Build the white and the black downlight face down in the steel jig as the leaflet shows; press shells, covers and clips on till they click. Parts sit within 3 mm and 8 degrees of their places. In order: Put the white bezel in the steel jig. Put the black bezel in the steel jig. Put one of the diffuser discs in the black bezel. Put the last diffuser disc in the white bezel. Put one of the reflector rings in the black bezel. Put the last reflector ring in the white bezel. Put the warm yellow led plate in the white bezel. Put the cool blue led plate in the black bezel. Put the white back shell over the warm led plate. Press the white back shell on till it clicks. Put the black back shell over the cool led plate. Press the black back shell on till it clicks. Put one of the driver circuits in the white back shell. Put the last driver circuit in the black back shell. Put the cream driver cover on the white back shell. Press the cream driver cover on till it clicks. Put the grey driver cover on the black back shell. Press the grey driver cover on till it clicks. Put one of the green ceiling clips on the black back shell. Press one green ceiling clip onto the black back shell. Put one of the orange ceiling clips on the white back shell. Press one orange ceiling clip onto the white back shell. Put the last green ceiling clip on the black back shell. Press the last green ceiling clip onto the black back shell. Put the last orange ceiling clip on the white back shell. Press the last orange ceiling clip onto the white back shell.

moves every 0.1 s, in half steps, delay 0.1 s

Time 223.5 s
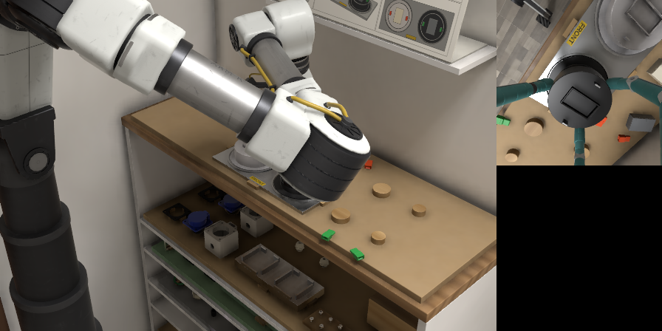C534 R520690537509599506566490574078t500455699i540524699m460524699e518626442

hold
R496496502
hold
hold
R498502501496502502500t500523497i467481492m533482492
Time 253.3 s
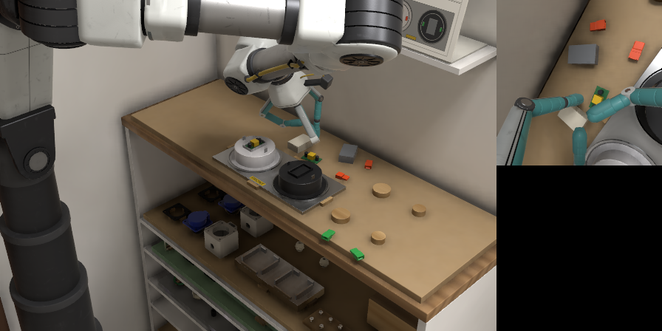C534 R531694566538587532435550443008t500500699i513508646m487508646e532591466

Rt500455508i525514541m475514540
Rt500435505i551530550m448529550
Rt500434498i559534533m440534533
Rt500459495i540523511m460523511
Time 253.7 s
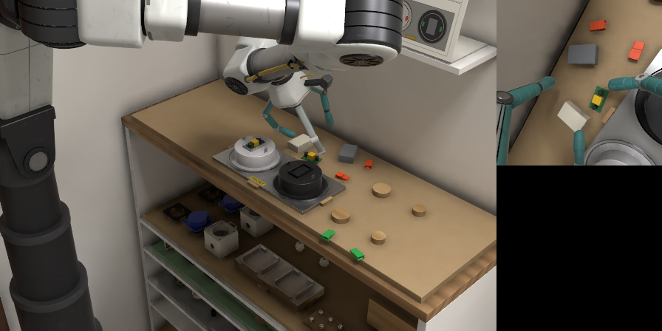C534 R531694566538587532435550443110t500443707i555532696m445531696e532591466

Rt500472494i516509501m484509501
Ri505503500m496503500
Ri502501500
R497492499t500498499
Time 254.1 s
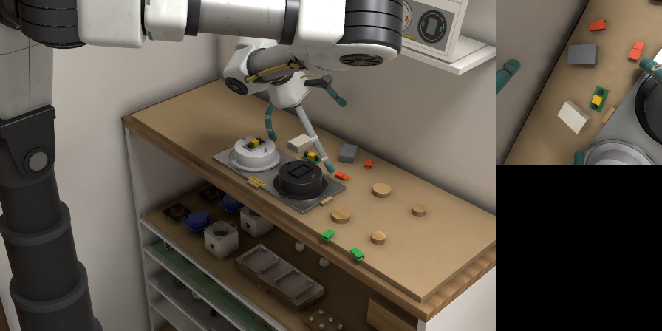C534 R531694566538587532435550443175t500405700i583548700m417548699e532591466

R495468498501506502500
R491442495504516505500
R485436491507530510500
R481446487509540516500
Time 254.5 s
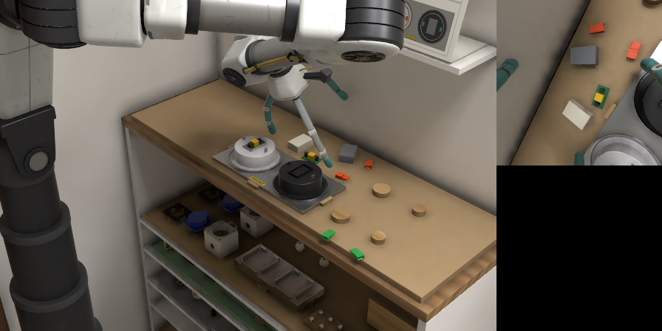C534 R530688565538587532431549448175t500404700i584548699m417548699e532589465

R478466486510546517500
R478480486511550519500t500503500i497498500m503498500
R478490486511550519500t500508500i493496500m508495500
R477494484513550518500t500512500i490494500m510494500
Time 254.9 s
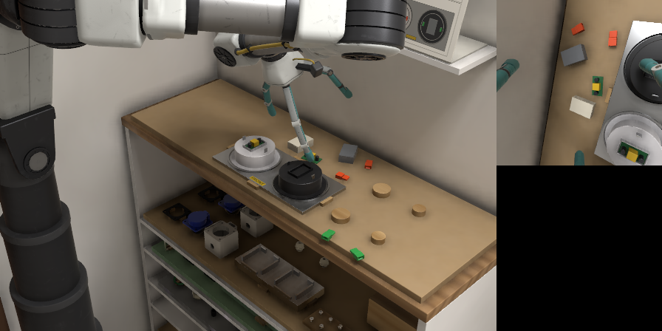C534 R527683562537589527414543472175t500406700i581547700m419547700e532588463

R477496484512550517500t500511500i490494500m510494500e500510489
R477496484512550517500t500511500i490494500m510494500e500508489
R479496483510550517500t500511500i490494500m510494500
R478498486511550519500t500511500i490495500m510494500
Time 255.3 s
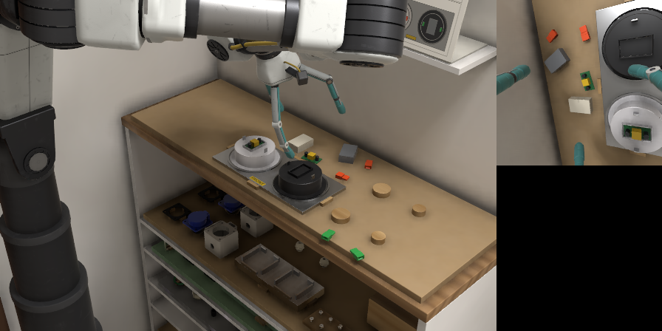C534 R523682559534591523406535503143t500422700i568539700m433539700e532590462

R479498483511550519500t500511500i490494500m510494500
R479498483511550519500t500511500i490494500m510494500
R479496483510550517500t500511500i490494500m510494500
R479496483512550517500t500511500i490494500m510494500
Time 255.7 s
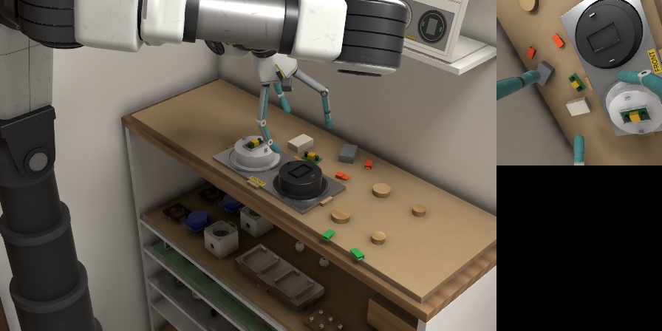C534 R520682556530594519408522533113t500437700i555531700m446531699e532592460

R480498485512550517500t500511500i490494500m511494500
R483498486513550518500t500511500i490494500m511494500
R490498492511550519500t500512500i490494500m510494500
R497498497510550517500t500512500i490494500m510494500e499502487
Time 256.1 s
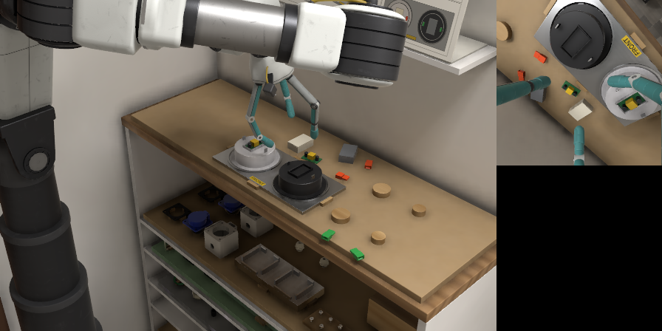C534 R517682553525595517421510560083t500451700i542524700m459523699e531595457

R508496507510550517500t500512500i489494500m510494500
R520496520509548516500t500512500i489494500m510494500
R534498531507544515500t500513500i489494500m511494500
R543504538505536511500t500513500i489494500m511494500
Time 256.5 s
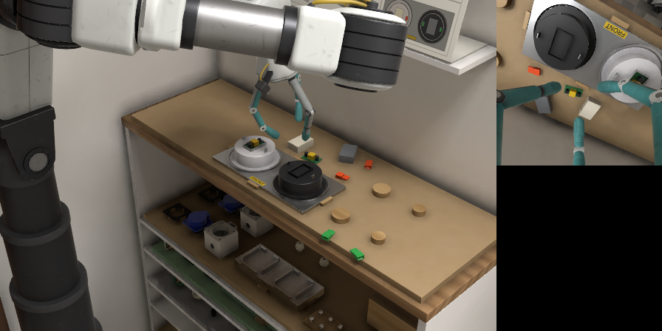C534 R519682554520597516442498581052t500468700i529516700m472516700e531596457

R545514541504530509500t500512500i489494500m511494500
R541526538502524505500t500510497i487493496m512493496
R530542528502518504500t500502500i499499500m501499500
R519554518501512502500t500504499i496497499m504498499
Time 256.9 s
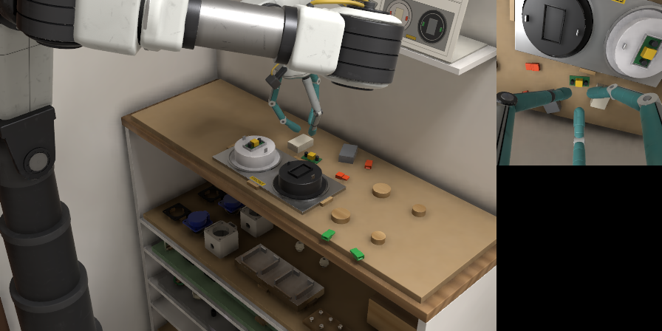C534 R527686561517597514457494590019t500483698i514508698m486508697e531597462

R508560507t500516495i482489493m518490493
R503554503t500499501i500500501m499500501
R498538501t500493502
hold
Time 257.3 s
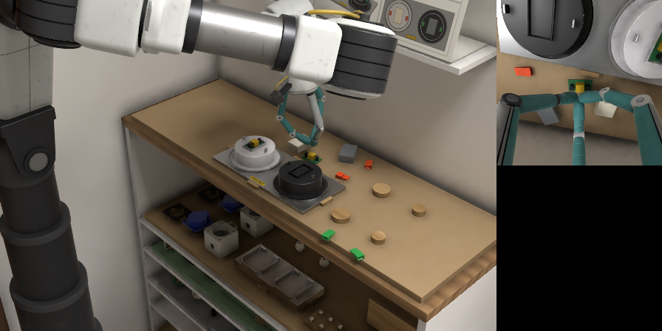C534 R529696563517598514461494592009t500487698i509505697m491505697e530602465

hold
hold
hold
R498508501e501498497
R500518500
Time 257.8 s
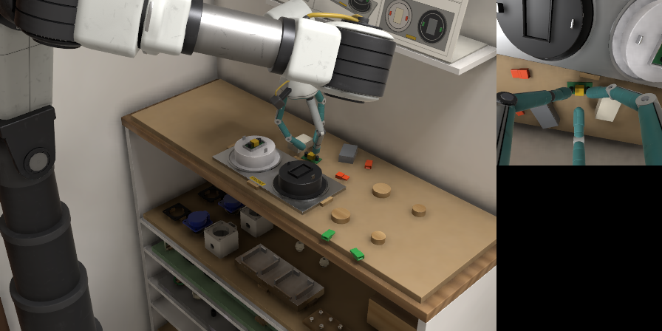C534 R529697563517598514461494592023t500481699i515509700m484509699e529604465

R500524500
R498524501
R496518500
R496510500
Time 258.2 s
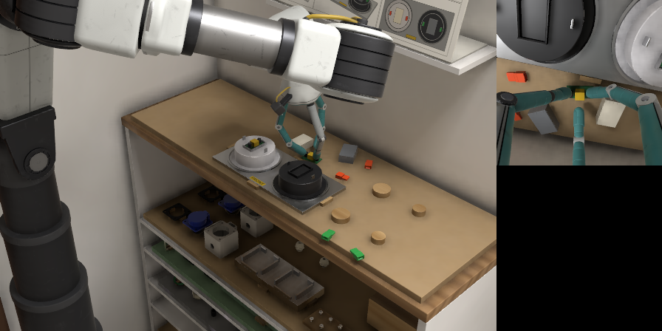C534 R529701563517598514461494592023t500481699i515509700m484509699e529605466

R497504499
hold
R498500501
Rt500504500i496498500m504498500
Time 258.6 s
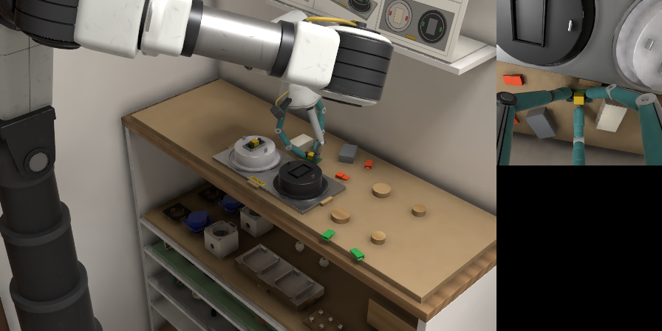C534 R529703563517597514461493592023t500481699i515509700m484509699e529606466

hold
Rt500504500i496498500m505498500
Rt500504500i499500500m505498500
Rt500501500i498499500m502499500
Rt500505498i493496497m507496497
Rt500508497i489494496m511493495
Rt500506498i492496497m509494496
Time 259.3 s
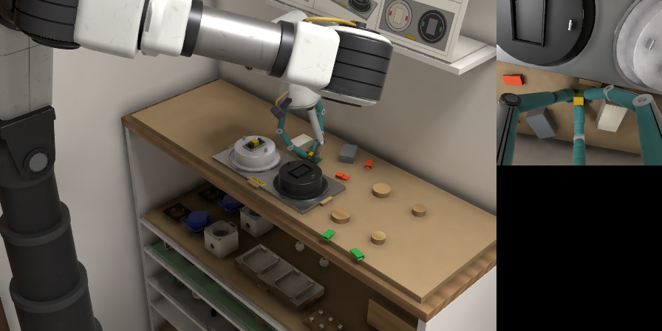C534 R529703563517598514461494592014t500486699i511506699m488507700e529606466

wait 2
R497468499
R496438495500494500500
R494414483502476499500
R490412467500454500500
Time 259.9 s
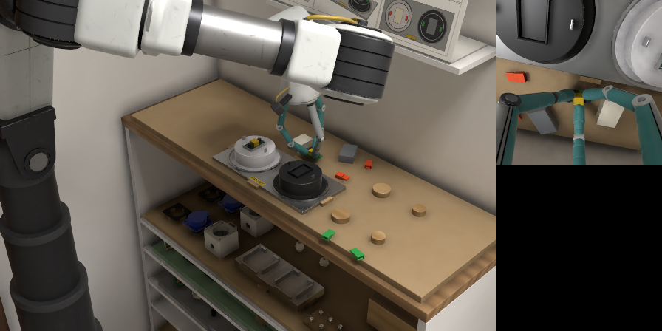C534 R529699563517597514460493592013t500486699i511506699m488507699e529604465

R487432451498430501500e507444422
R484454439498414501500t500506498i491497497m509493496e501448414
R483478433498404501500t500507498m510493496
R482490431498400501500
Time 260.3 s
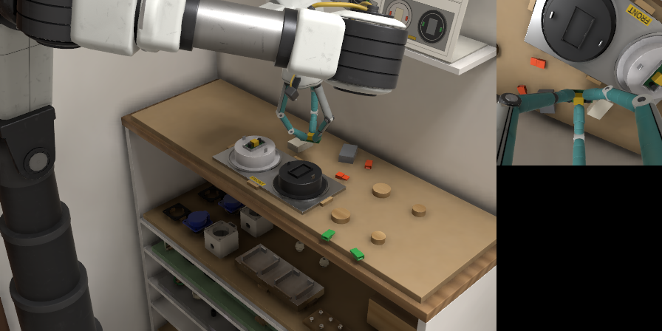C534 R527687556511597519431494572013t500487699i511506699m488507699e531595453

R482496431498398501500
R484496435498402501500
R485498443500412500500
R486500454500426500500
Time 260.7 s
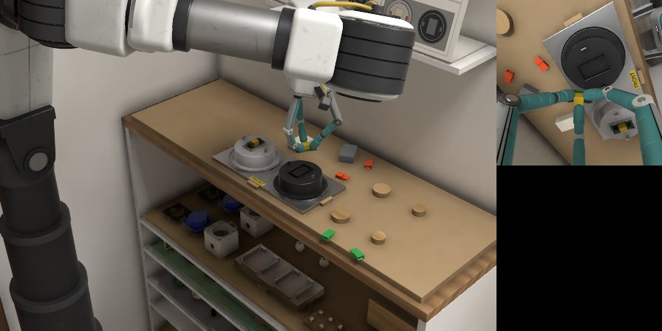C534 R524686544498598521402494520013t500487699i511506699m488506699e529590440

R489510466500446500500
R492518477498464501500e498494490
R494516487498480501500
R496508495
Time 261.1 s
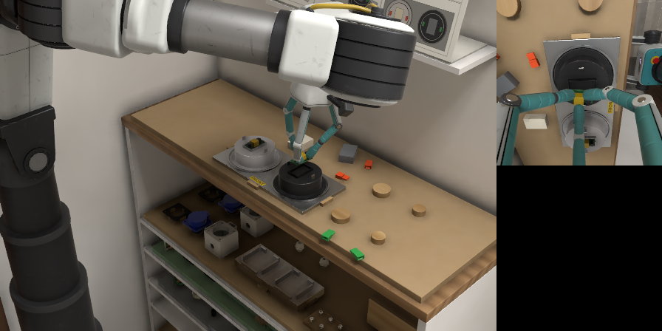C534 R522687537490598520402494484013t500487699i511506699m488506699e528589435

hold
hold
hold
R498508501502498499500
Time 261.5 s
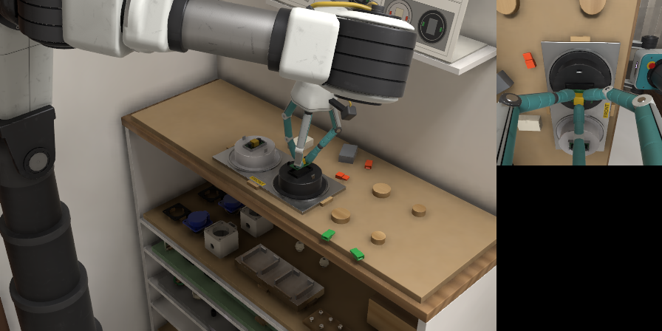C534 R521689536489598519402493480013t500487699i511506699m488506699e528588436

R497518499504494500500
R497520499
R497512499
R498504501502500499500
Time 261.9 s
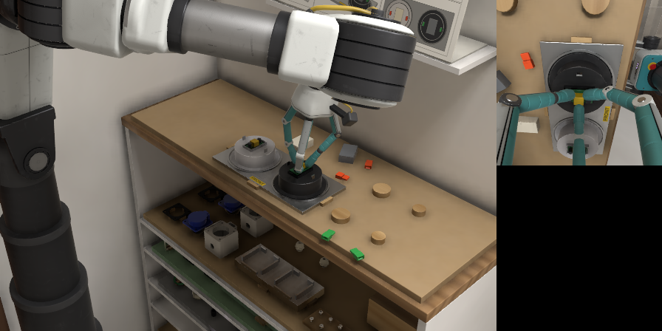C534 R521692536489597520403493477013t500487699i511506699m488506699e528590435

R496502502502500499500t500505498i493498498m508495497
R497500499t500502499i498499499m503498499
Rt500499500i501500500m499500500
Rt500498500i501501500m499500500
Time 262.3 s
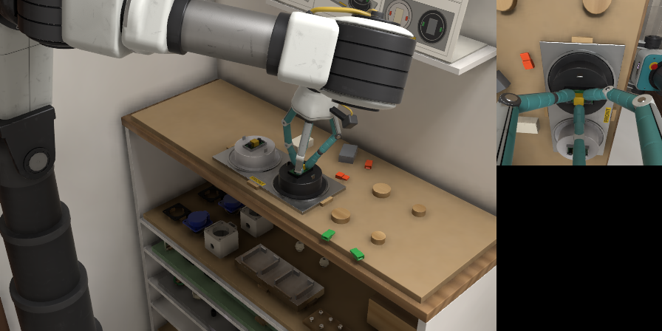C534 R521692536489597521403494477014t500486699i511506699m488507700e528590435

Rt500498500i502501500m499501500
Rt500498500i502501500m498501500
Rt500498500i502501500
Ri502501500m498501500
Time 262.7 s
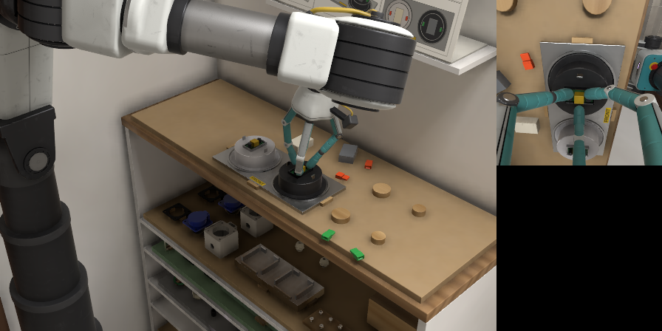C534 R521692536489597521403494477019t500483699i513507699m485508700e527590435

hold
hold
Ri502501501
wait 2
R496472506501498497500
R496448515499496494500
R496448539502488484500
R496470563501480473500t500499501
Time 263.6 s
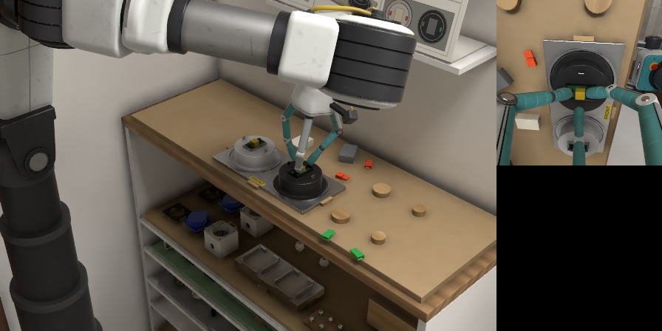C534 R522689537490597521403495476022t500483699i515509699m484509700e528589435

R497496582500476467500
R498512593501474462500t500497501i503502500m498502500
R498522597502472462500t500492500i508505500m493504500e513524597
R496530598502470460500t500488500i510506500m490506500e508526602
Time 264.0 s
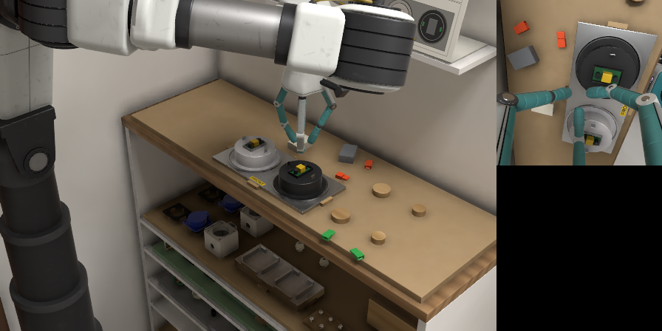C534 R523686549504598521407512464024t500481700i516509700m484509700e530590447

R498534602503468457500
R498536602503468457500
R498530589502472462500
R498524569502478471500
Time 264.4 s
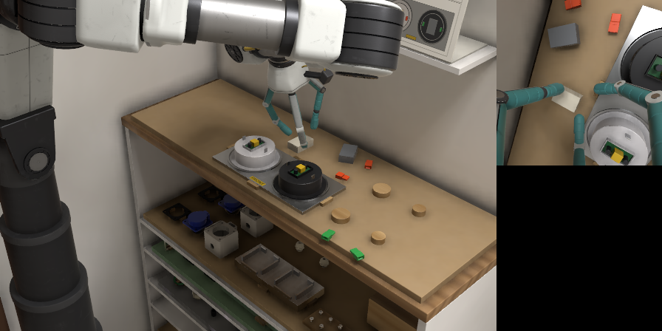C534 R524692567523594524421533448047t500470700i526515700m474515700e531595466

R497512541503486481500
hold
hold
hold
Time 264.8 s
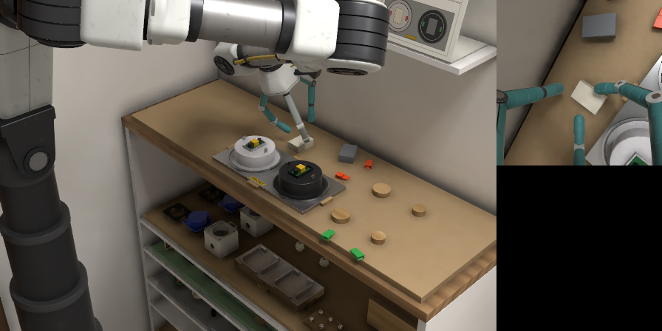C534 R524695576533590528432543441048t500469700i526515700m474515700e530599475

hold
hold
R497498499
R499500498
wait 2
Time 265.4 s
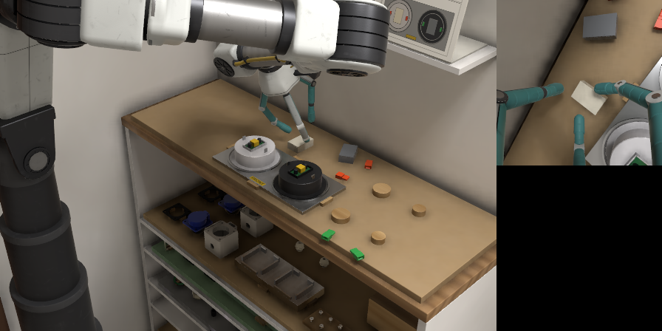C534 R524695576533590529432544441048t500469700i526515700m474515700e530599475

hold
R496510502
R495522502
R494528501
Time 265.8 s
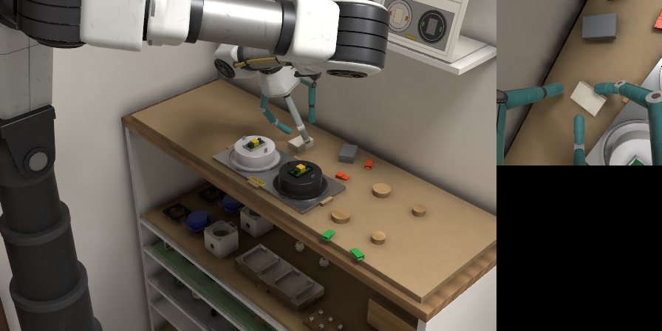C534 R525696576533590529432544441048t500469700i526515700m474515700e530600475

R496526500
R497518499
R497512499
R498506501
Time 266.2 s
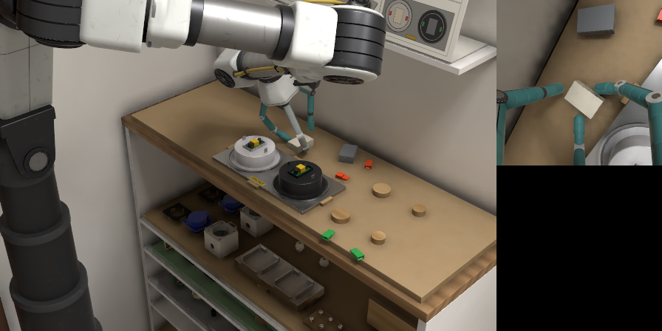C534 R524701576533590529432544441048t500469700i526515700m474515700e529602475

hold
hold
hold
Rt500506500i495497500m506497500
Rt500512500i490494500m510494500
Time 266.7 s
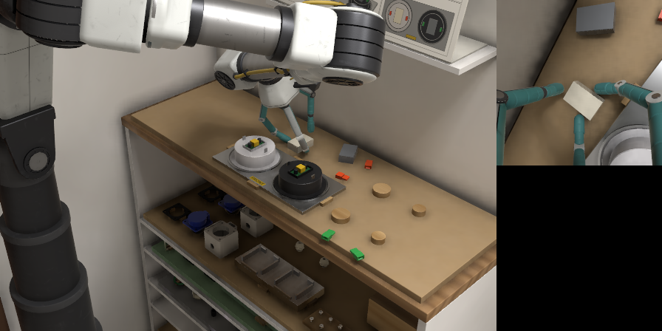C534 R524702576533590529432544441047t500470700i526515700m474515700e529603476

Rt500504499i495497499m505497499
Rt500508497i489494496m511494496
Rt500512495i482491493m518491493
Rt500515496i479490493m521489493
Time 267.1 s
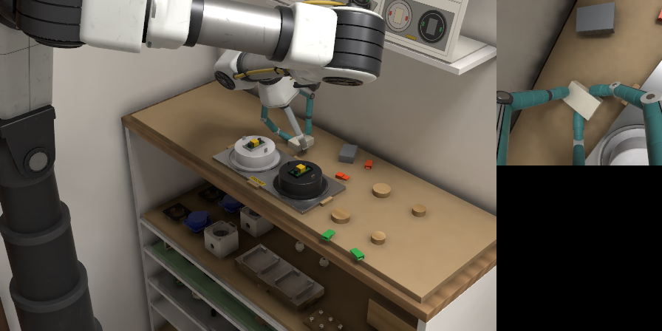C534 R524702576533590529432544441029t500481698i520509698m480509699e529603476

hold
Rt500503499m521494493
R497498499
hold
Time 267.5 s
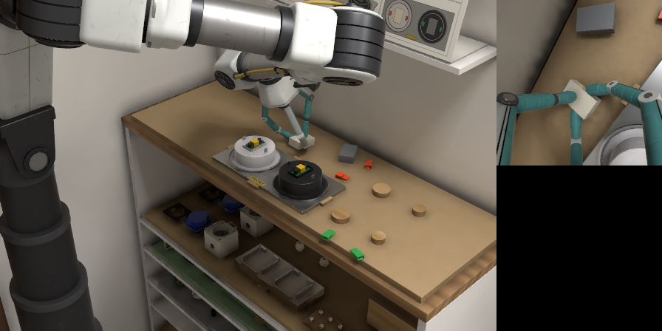C534 R524702576533590529432544441021t500489695i519506698m481506698e529603476

Ri479495493m521495493
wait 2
R497472499
R495444498m522496493
R482416490
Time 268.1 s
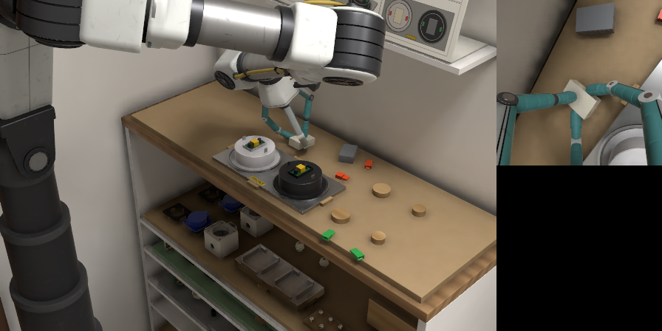C534 R524701576533590529432544441021t500490695i519506698m481506698e529603475

R466410478499500498500t500501500
R445426461501500497500i478496493
R428452447e506482469
R416480444502500495500m522497493
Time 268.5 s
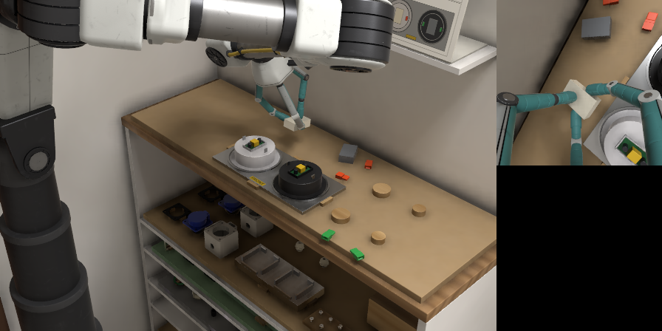C534 R520687573534590529432544441021t500490695i519506698m481506698e531596472

R416498450506500493500m523497493
R421510461507500490500
R430516472508500490500i478497493
R440518483509500487500
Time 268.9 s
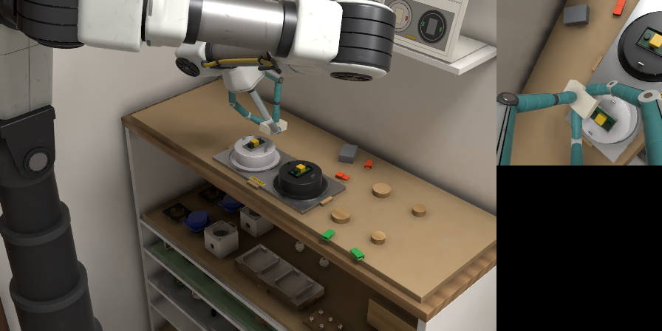C534 R507685564537587532434549443020t500490695i519506698m481506698e530599469

R452518491509500487500i477497493
R468512497507500490500
R483504501505500496500
R494500501
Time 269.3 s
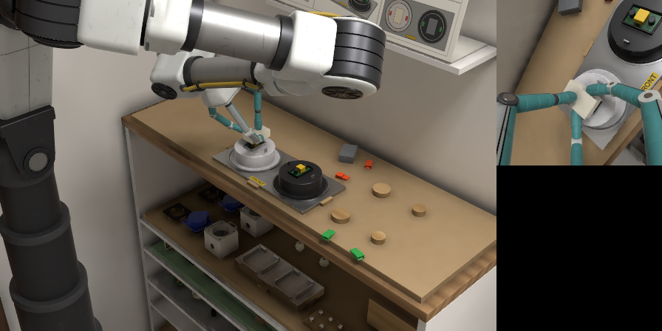C534 R499688562543583536438556445020t500490695i519506698m481506698e528606472

Ri477497493
hold
Rm523497492
R497502499t500509497i467492487m534492487
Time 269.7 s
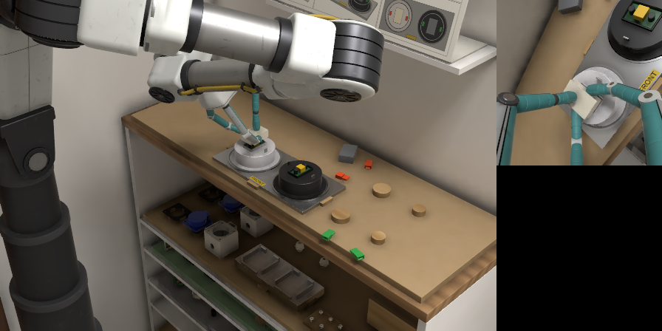C534 R498688562543582537438557446020t500490695i519506698m481506698e528607472

R497508499502500499500t500514494i459488482m541487481
R497514499t500514494i459487481m542487481
R497518499t500507497i462490483m539489483
R497518499t500503500i463491485m537491485
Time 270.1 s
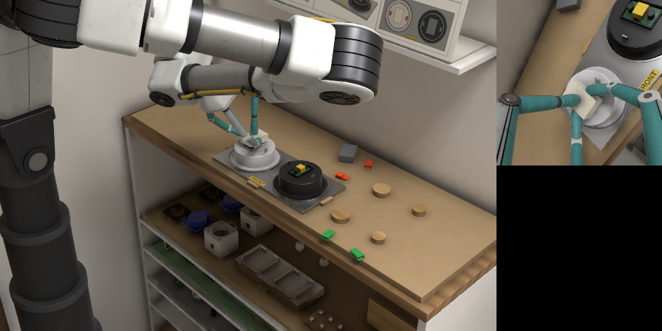C534 R498690562543582538438557446016t500496692i519506698m481506698e528608472

R497514499t500502500i463492485
Rt500501500
R497504499t500500501i465493486m536493486
Ri482496494m518495494
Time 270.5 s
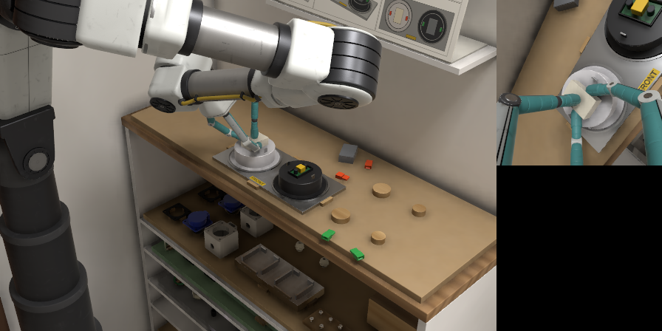C534 R498692562543582538438558446016t500495693i519506698m481506698e527609471

Rt500501500i500500501m500500501
Rt500499500i501501500m499501500
Rt500498500i501501500m499501500
Rt500497500i501501499m499501499
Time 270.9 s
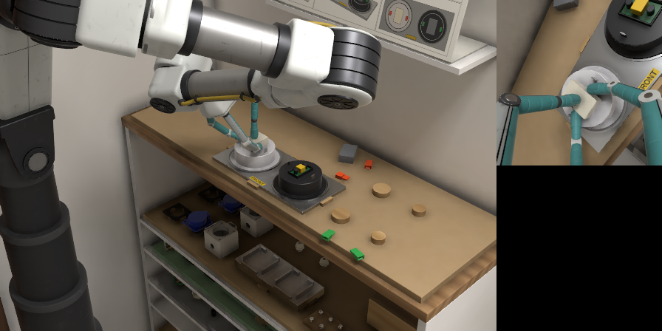C534 R498692562543582538438558446020t500495692i521507699m479507699e527609471

Rt500496501i501501500m499502500
Rt500485504i505506500m495506500
Rt500478507i504506501m496506501
Rt500481506i502505501
Rt500493503m499503501
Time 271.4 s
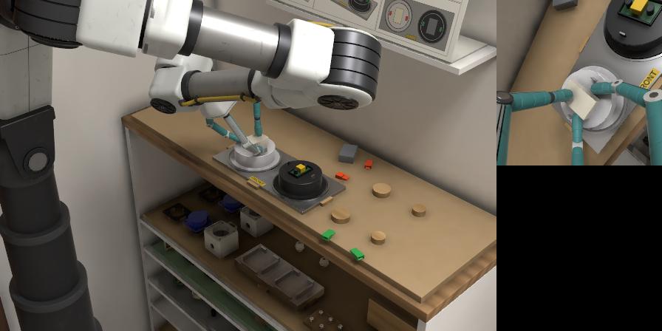C534 R498693562543582538438557446036t500479697i524511698m476511699e527610471

R496486500i500503501m499504501
R496464500i500504501m499504501
R499454503495502504500
R502464504490502511500i501500500m500500499
